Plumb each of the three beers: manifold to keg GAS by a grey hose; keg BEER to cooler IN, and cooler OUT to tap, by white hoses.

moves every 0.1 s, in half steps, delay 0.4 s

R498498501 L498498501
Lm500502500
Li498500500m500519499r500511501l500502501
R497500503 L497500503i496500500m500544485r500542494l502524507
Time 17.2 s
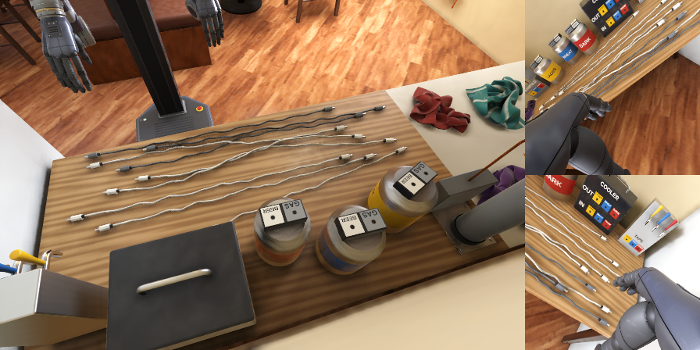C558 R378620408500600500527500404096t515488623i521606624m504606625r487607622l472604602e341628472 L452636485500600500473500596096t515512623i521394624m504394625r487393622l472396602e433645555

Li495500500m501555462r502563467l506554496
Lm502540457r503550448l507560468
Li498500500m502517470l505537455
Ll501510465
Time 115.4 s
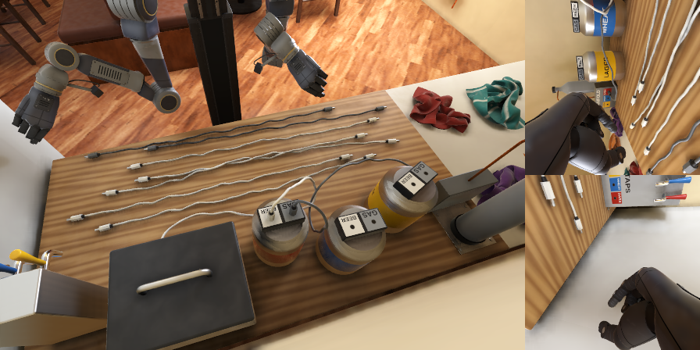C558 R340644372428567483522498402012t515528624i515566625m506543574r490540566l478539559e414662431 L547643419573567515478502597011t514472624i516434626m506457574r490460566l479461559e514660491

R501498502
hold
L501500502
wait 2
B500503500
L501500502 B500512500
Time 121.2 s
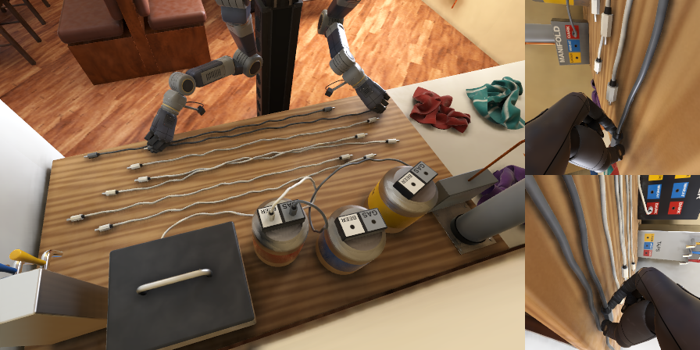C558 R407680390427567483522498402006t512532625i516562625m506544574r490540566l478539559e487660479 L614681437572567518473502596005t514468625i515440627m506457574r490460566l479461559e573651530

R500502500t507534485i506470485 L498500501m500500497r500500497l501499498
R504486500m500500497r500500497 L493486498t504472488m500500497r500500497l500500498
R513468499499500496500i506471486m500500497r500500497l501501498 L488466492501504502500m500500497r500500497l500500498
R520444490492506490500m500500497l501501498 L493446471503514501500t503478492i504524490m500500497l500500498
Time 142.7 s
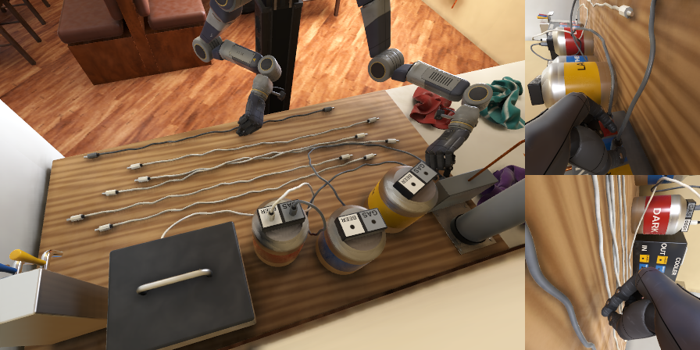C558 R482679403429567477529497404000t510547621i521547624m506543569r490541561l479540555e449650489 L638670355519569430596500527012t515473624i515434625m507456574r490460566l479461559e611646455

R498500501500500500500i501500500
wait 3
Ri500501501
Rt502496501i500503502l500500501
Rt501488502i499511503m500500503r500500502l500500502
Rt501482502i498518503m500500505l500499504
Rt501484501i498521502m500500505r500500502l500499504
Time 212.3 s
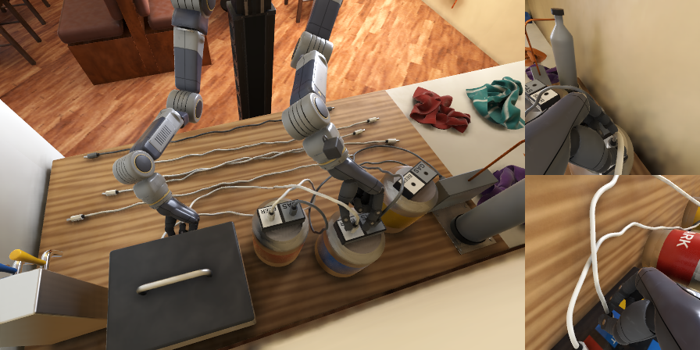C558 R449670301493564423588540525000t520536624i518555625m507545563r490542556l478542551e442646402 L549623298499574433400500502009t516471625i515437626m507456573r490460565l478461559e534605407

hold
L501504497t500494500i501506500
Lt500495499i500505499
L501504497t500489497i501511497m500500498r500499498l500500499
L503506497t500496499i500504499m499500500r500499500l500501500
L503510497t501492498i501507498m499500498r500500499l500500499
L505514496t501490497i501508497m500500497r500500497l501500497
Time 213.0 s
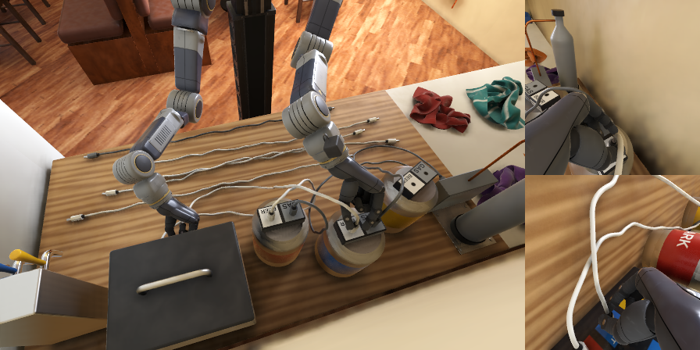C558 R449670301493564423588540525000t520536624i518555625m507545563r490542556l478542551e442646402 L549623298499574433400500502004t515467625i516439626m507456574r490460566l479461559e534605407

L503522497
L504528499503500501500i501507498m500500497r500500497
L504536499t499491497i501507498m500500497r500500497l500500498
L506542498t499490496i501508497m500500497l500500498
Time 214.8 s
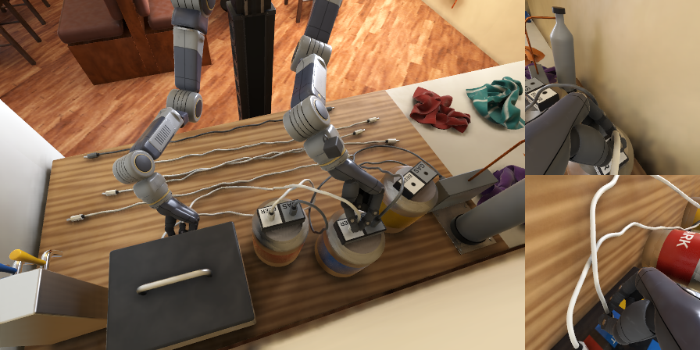C558 R449670301493563423588540525000t520536624i518555625m507545563r490542556l478542551e442645401 L550625298499571430400501502000t521462624i518452622m506455563r490458557l478458551e534609408

L500556511
L495556510m500500499
L492558507
L491558504
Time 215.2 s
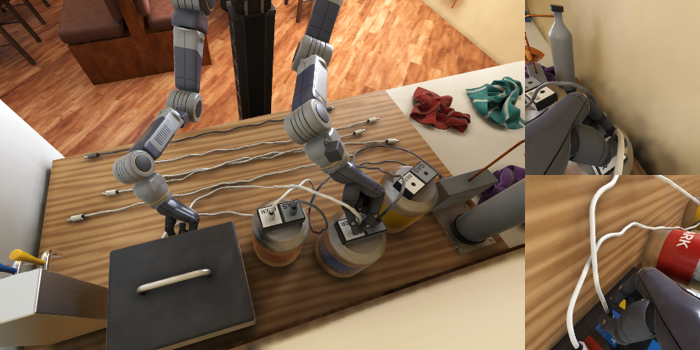C558 R448670301493564423588540525000t520536624i518555625m507545563r490542556l478542551e442646402 L551626297499572430400501502000t521461624i518453622m506455563r490457556l478458551e535608408

L491558499
L492558497
L495558498
L494558500
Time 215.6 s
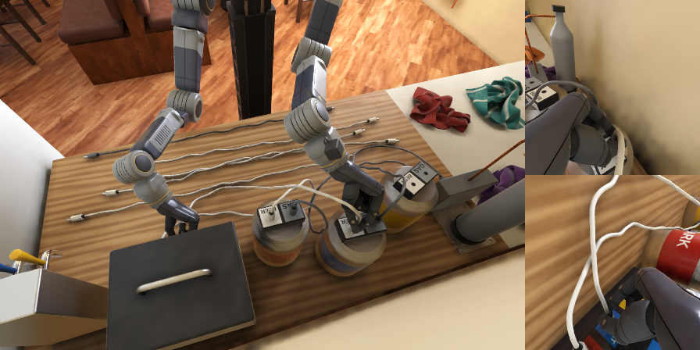C558 R449670301493564423588540525000t520536624i518555625m507545563r490542556l478542551e442646402 L551626298500571430400501501000t521461624i518453621m506455563r490457556l478458551e535610408

L493554505
Lt496483493
hold
Li502512495
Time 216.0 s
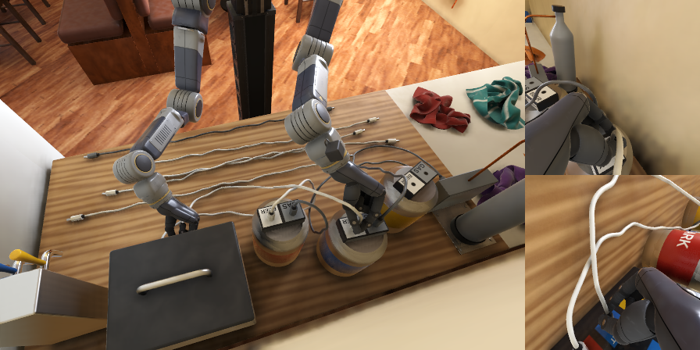C558 R449670301493564423588540525000t520536624i518555625m507545563r490542556l478542551e442645401 L551627297500572430400501501000t521460624i517452622m506455562r490457556l478458551e535608408

hold
hold
hold
R503492475494500500500t497512496r500501500 L503514503t497487495i502509496
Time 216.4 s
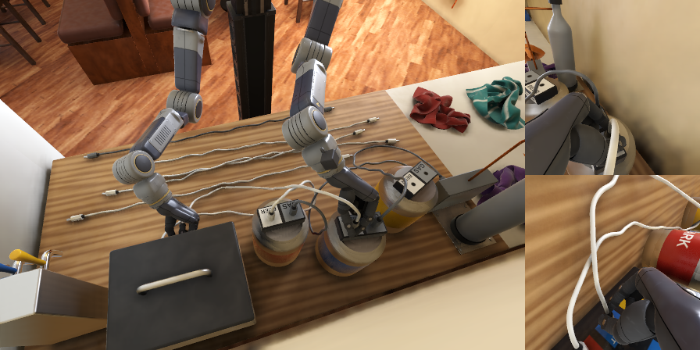C558 R449670301493564423588540525000t520536624i518555625m507545563r490542556l478542551e442646402 L550631298499574433400500502000t521460624i517450623m506455562r490457556l478458551e535610408

R502494484496500500500t497507497i500493497m500500502r500500501l500499501 L503508503500500500500t499496499i501503499
R501496491t496498500i499503500m500499507r500498506l500499503 L502500506t500501500i500499500
R501496497497500499500t496493501i498510501m499499509r500498505l501498507 L502494510t500502500i499498500
R501496502500500500500t496492501i498511501r500499508 L503488512t500502500i499497500
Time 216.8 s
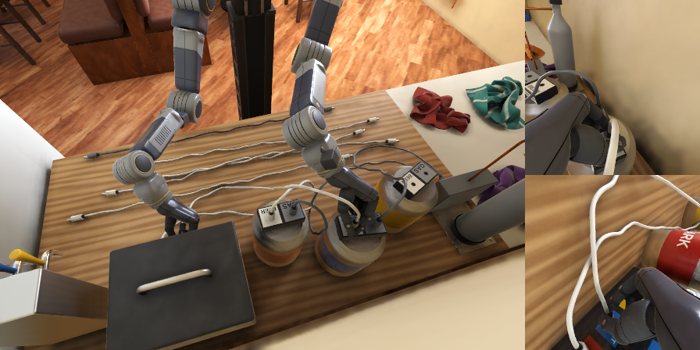C558 R449670301493564423588540525000t520536624i518555625m507545563r490542556l478542551e442646402 L549631298499574433400500502000t521460624i517451623m506455562r490457556l478458551e535610408

R502496506t495492501i497511501m500500502 L503480512t499503500i499496500
R504492509t496495500i499504500m500500502r500500503l500500502 L501470514t496508500i498489501m500501505r500502503l501502502
R504486509t499499500i499500500m500500502r500500501 L500466517t494509499i498486501m500501504r500501503l501502505
R505480513t500501500l500500501 L501464519t494508499i499489501m500501507r500502506l500501504
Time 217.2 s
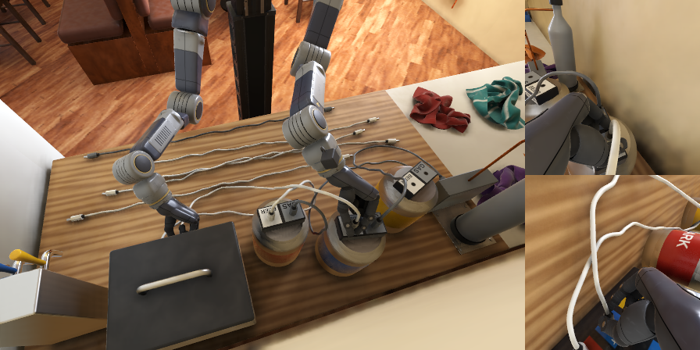C558 R449670301494564423588539525005t519532624i516561625m506543571r490541561l479539556e442646402 L550631298499574433400501502000t522463624i517448623m506455562r490457556l478458551e534612409

R507476517500502500500i500499500 L501464523501500497500t497502500i500496501r500500504l500501503
R507472523499508498500t501501500 L501458530506504489500i500500501m500499504r500500502
R507466528499516496500 L503448535511508483500m500499503r500500502l500500502
R496466534497522497500 L502448538515510477500t500499500m500500502r500500502l500500502e485498506
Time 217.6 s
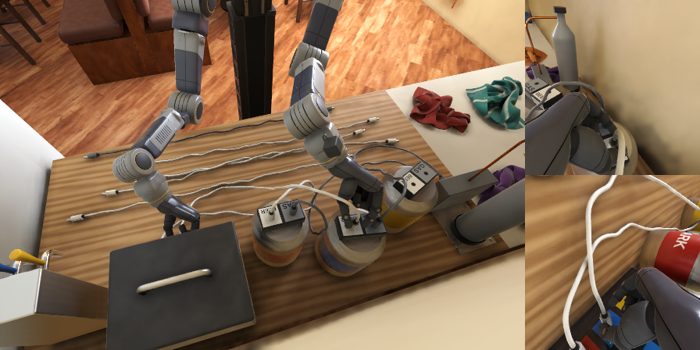C558 R449669302493564423588539525014t514526625i515567626m506543574r490540566l479539559e442647403 L550625300499574433400501502011t517472624i515436624m506456566r490458559l479460554e533613410

R484472541497526497500 L501454540517512472500t500499500m500500502r500500502
R469480547496528495500 L501460547519512471500r500500502l501500502
R459488548496528495500 L503464552519512473500m500500502
R449494550496528495500 L506470558519514473500r500501501
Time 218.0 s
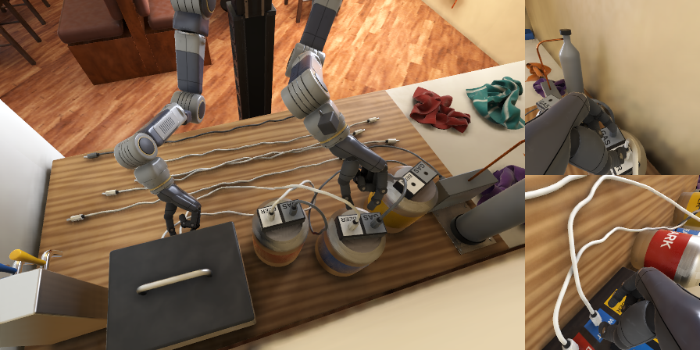C558 R450662307488563424591538517012t515527625i515566626m506543574r490540566l479539559e443649406 L550615307504577437401510506013t515473624i515434625m507456572r490459563l478461557e531614411

R441496553496528495500 L506476564521514472500r500501501
R440496554496526495500 L506486571522514474500
R439498552496526495500 L508492574522514474500
R436500551498526494500 L510500580523514476500
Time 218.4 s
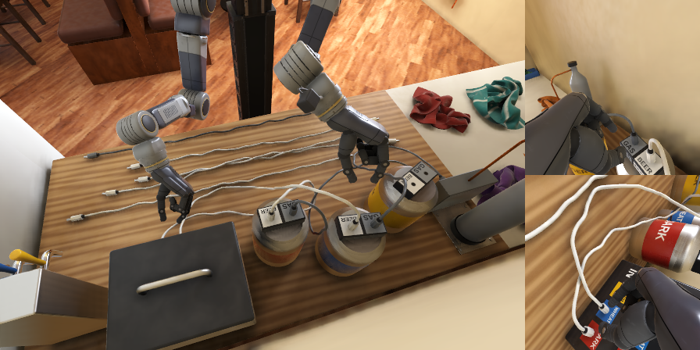C558 R441658317474562426594535497012t515527625i515566626m506544574r490540566l479539559e444654414 L550607317515584448406529519012t515472624i515434625m507456574r490459565l479461559e528616413

R436500551498526494500 L510508584523514476500
R439500552496524495500 L509518589523514476500
R439500552496524495500 L511526594524514478500
R436500551496524495500 L512534596524512480500
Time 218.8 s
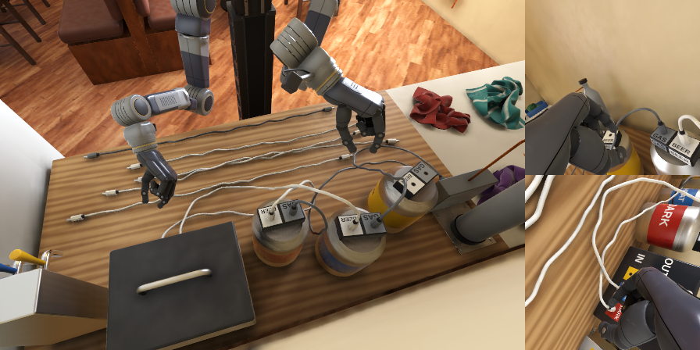C558 R427658328462561431592531476012t515527625i515566626m506544574r490540566l479539559e446658424 L552604333528587460416542535012t515472624i515434625m507456574r490460566l479461559e528625418

R436500551496524495500 L514540596524512480500
R436500551496524495500 L511544594523512482500
R436500551494526496500 L511548593524512484500
R437500553493526494500 L512548592522510485500
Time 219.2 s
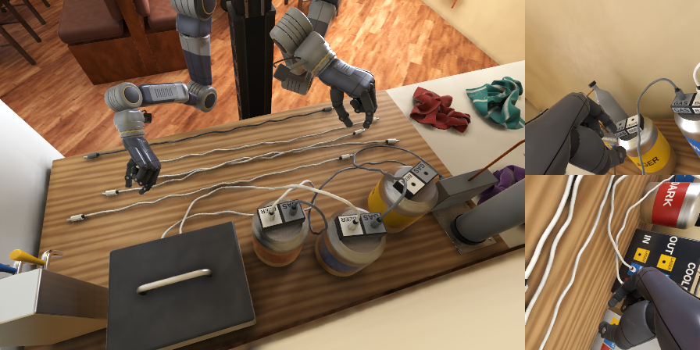C558 R412659340452561437587526459012t515527625i515566626m506544574r490540566l479539559e447660431 L554609354539588471429548551012t515472624i515434625m507456574r490460566l479461559e530637426

R437500553495524493500 L512550592522510485500
R436498551496524495500 L510552591523510487500
R439498552496526495500 L512552590523510487500
R439498552495528493500 L511554588523510489500
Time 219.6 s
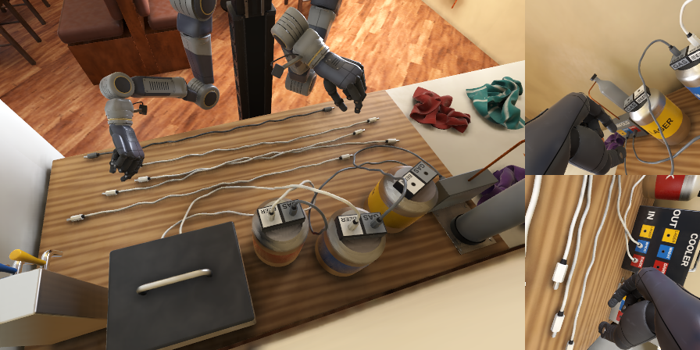C558 R397659351443561445579520442012t515527625i515566626m506544574r490540566l479539559e448661436 L557618374548586482441547566012t515472624i515434625m507456574r490460566l479461559e535649439

R437498553493528494500 L511554588523510489500
R438500550493526494500 L511554588523510489500
R444502548493526494500 L510554586523508489500
R456502537496522495500 L507544568520506492500
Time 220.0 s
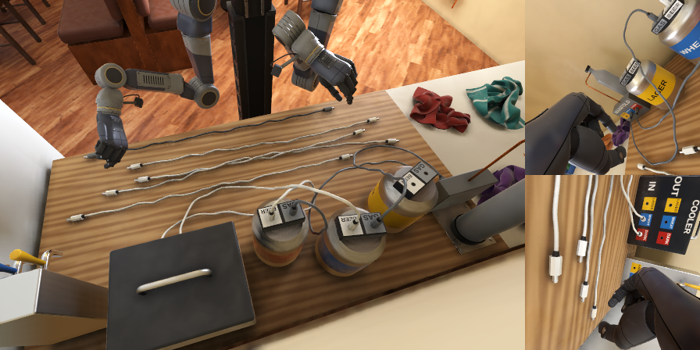C558 R383659363437562454567514427012t515527625i515566626m506544574r490540566l479539559e449662437 L559630395556582491452541578012t515472624i515434625m507456574r490460566l479461559e543659456

R472502526497516497500 L508534548515506494500
R476500520497514497500 L507530540513506495500
R478502520497512497500 L506530543516504496500e524494544
R476504520497516497500 L503540552519506495500e528488560
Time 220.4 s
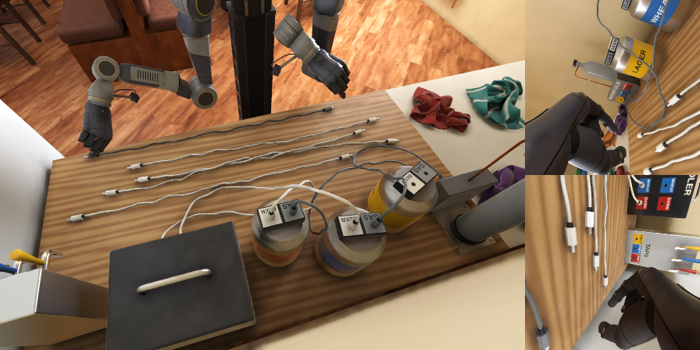C558 R369660373432564464551507415012t515527625i515566626m506544574r490540566l479539559e448662437 L561642414563578501461530587012t515472624i515434625m507456574r490460566l479461559e555663475

R475510523494520496500 L506554564525508492500e541480576
R480514521493520494500 L508558559527510492500e536476574
R486516514496518495500 L507556545525508492500e516478567
R492522507497514497500 L505552528519506495500e501480558
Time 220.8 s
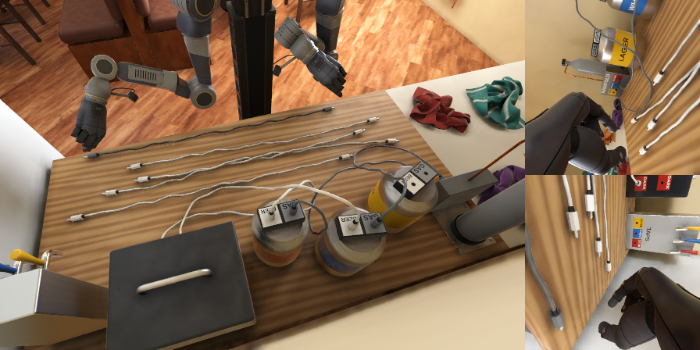C558 R363660378430565470542504409012t515527625i515566626m506544574r490540566l479539559e447662437 L563649423566575507466521592012t515472624i515434625m507456574r490460566l479461559e563662486

R495526504497510499500 L501550514512504497500e495482547
R499522503 L500540506e492484533
R501516502 L501526502e492490523
R501508502500500500500 L501512502500500500500e495494510
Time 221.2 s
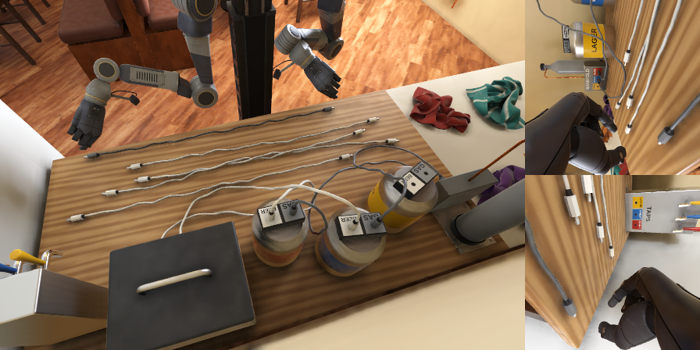C558 R359664382429566478529499404012t515527625i515566626m506544574r490540566l479539559e449662438 L564661435571568516473505596012t515472624i515434625m507456574r490460566l479461559e569657502

L501504502
hold
hold
hold
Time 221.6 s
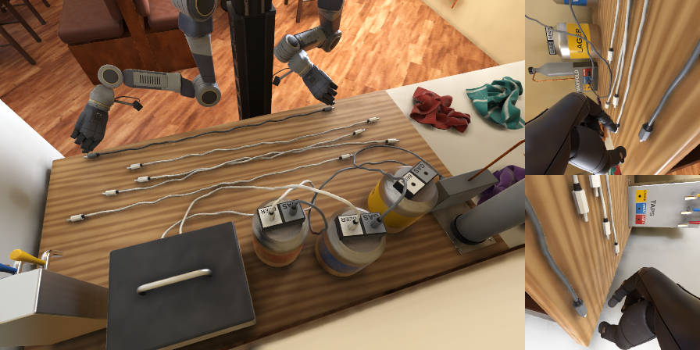C558 R358669382428567480526498403012t515527625i515566626m506544574r490540566l479539559e451662440 L564669436572567518474502597012t515472624i515434625m507456574r490460566l479461559e568654510

hold
L502498499
L501498497
L499500498
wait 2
R500512500 L501514502
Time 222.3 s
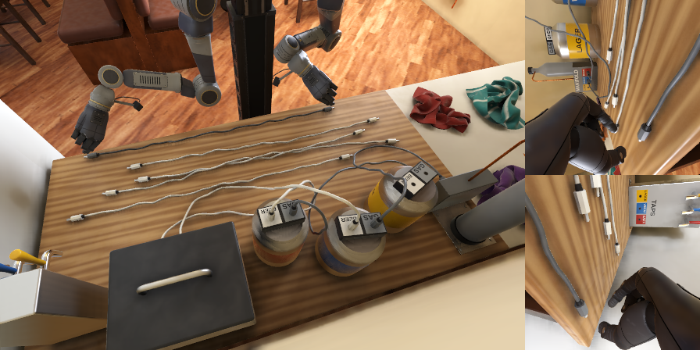C558 R358669382428567480526498403012t515527625i515566626m506544574r490540566l479539559e451662441 L564669436572567518474502597012t515472624i515434625m507456574r490460566l479461559e568654511

R497526499500502500500 L500528504
R498536501 L500536504500502500500
R498538501 L499538503
R498532501 L499534503
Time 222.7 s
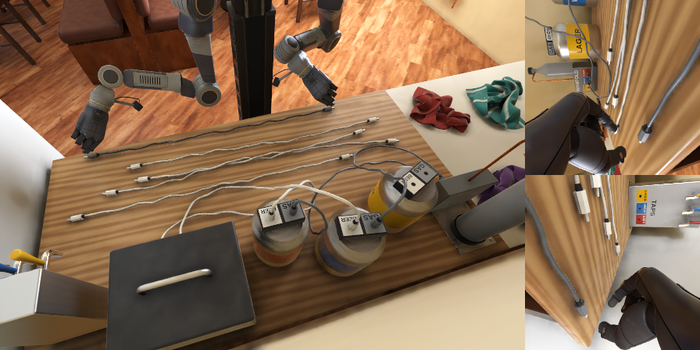C558 R358669382428567480526498403012t515527625i515566626m506544574r490540566l479539559e451662441 L564669436572567518474502597012t515472624i515434625m507456574r490460566l479461559e567654510

R501526502t500505500i500495500 L501528502t500496500i500504500
R501520502t500506500i500494500 L501520502t500495500i500505500
R501512502t500506500i501494500 L501514502i500505500
R501504502t500506500i501494500 Lt500496500i501505500
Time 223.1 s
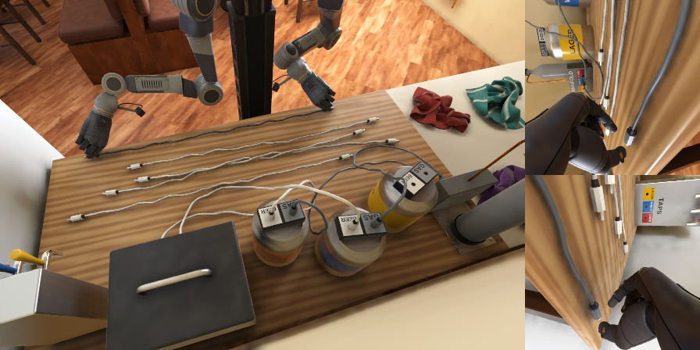C558 R358676382428567481525499403012t515527625i515566626m506544574r490540566l479539559e453662442 L564676436573567517475502597012t515472624i515434625m507456574r490460566l479461559e568652513

Rt501506498i501493498 Lt501500500i500502500
Rt503517493i503482493m500500498r500500498l500500498 Lt502489497i502512496m500500499r500500499l500500499
Rt504528488i505472487m500500497r500500497l501500497 Lt503478491i504523490m500500497r500500497l500500497
Rt505531486i506471485m500500497 Lt505470487i506529486
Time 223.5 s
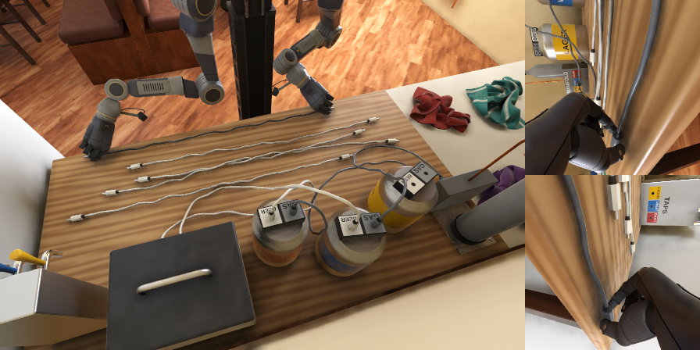C558 R358681382428567481525498403005t515532625i516562626m506544574r490540566l479539559e454662443 L564681436573567517475502597006t514468624i515438626m507456574r490460566l479461559e568652514

Ri505470485m500500497r500500497l501501497 Lm500500497r500500497l501500497
R503498501m500500497r500500497 L501498502i506529486m500500497r500500497
R507484502t504527489i505473488m500500497l500500498 L496484500m500500497l501499498
R517466500499500496500t504530487i505471486m500500497r500500497l500500498 L491464493502502499500t504475489i505526488m500500497r500500497l500499498
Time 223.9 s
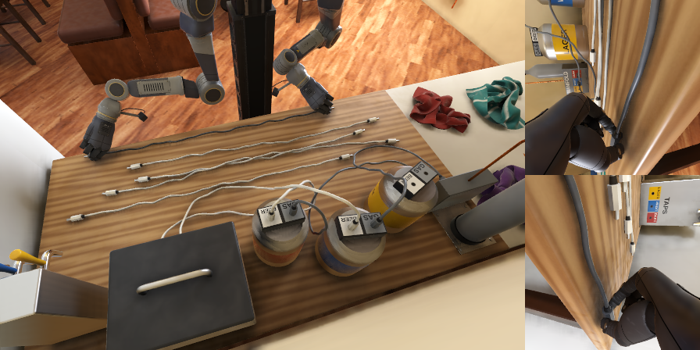C558 R358681382428567480525498403003t515534624i516560625m506544572r490540564l479539558e454663443 L564681436573567517475502597003t514467624i516440625m507456573r490460565l479461558e568652514

R529442491498498490500t503523491i503477490m500500497l500500498 L501446476507506497500t502482494i503518493m500500497l500500498
R543428479497494482500t502515495i502485495m500500497r500501497l500501498 L517436457514508497500t502488496i502513495m500500497r500499497l500500498
R554428462498494477500t503514495i502486495m500500497l500501498 L538442438516510496500m500500497l500499498
R561434448499494477500t503516495i502484494m500500497 L555454427515510494500t502485495i502515494m500500497r500499498
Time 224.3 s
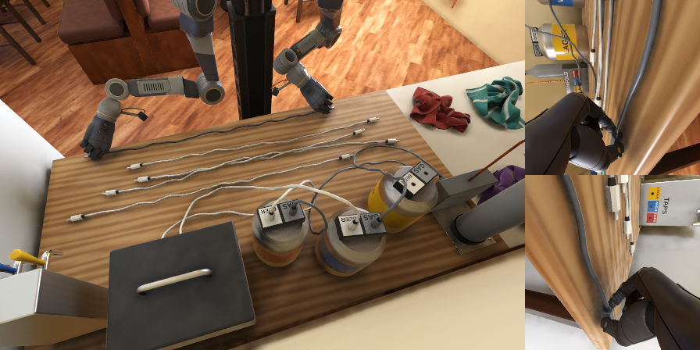C558 R358680382428567481525499403002t515534624i517559625m506544569r490540561l479540555e454663444 L563680436572567517475502597002t515466624i516441625m507456569r490460561l479460555e568652513

R566440439499494477500t502514496i502485495m500501498r499501499l500501499 L564462423514510492500t502482494i503518493m500500497r500499498l500499499
R568444437498494479500m500501498 L568466422515512494500t503479493i504521492m500499498l500499499
R569448436499496481500t502515495r499501499 L571470423515514494500t503476491i504523490r499499499
R570450438499496481500i502486495r500501499 L571472423514514492500t503473489i504526488r499498499
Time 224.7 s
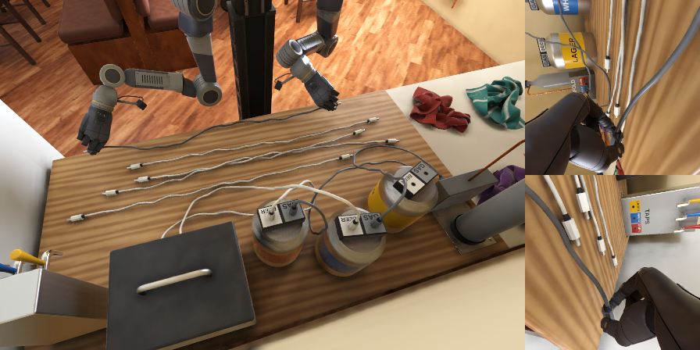C558 R367666377437575477527494404003t515534624i515560626m506544565r491541558l479541552e451662440 L567667427575563519481494598003t515467624i516440625m507456566r490459558l479460552e564657504

R573450439499496481500 L571474423516516492500t504471487i502529485
R575450440500496483500 L571476423517518493500
R579452443500498483500 L573478424517518493500t508472488
R580454447500498483500 L573480424518520491500
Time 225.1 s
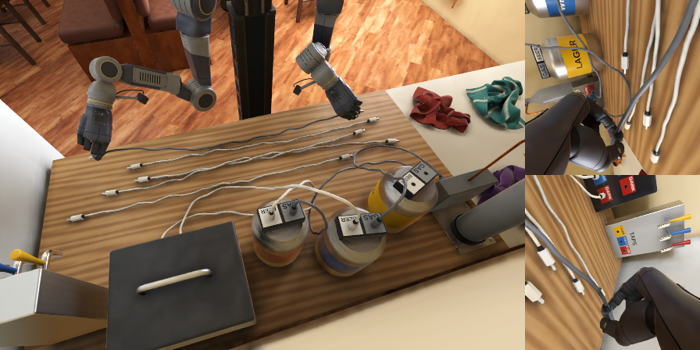C558 R383654363451584475530489405004t515533625i516560626m506545562r490542557l478542551e446661432 L582659409579558519488483598003t515466624i519440625m507455563r490458556l478458551e557662488

R584456452500498483500 L574482426520522490500
R586458456500498483500 L575484428520524492500
R590458460500496483500 L574488430522528491500
R594460465500496485500 L571492435522530491500
